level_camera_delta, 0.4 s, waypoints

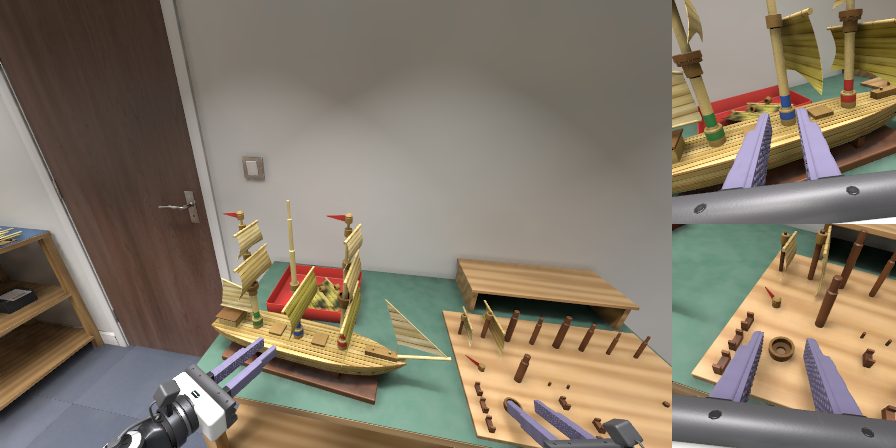R 397 565 328, -2 50 86, 100 0 3, 47. L -159 483 407, 56 9 83, 83 0 -56, 30. Base. Camera 624, 0 40 92, 100 0 0

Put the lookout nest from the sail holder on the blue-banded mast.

R499528526 B500500500
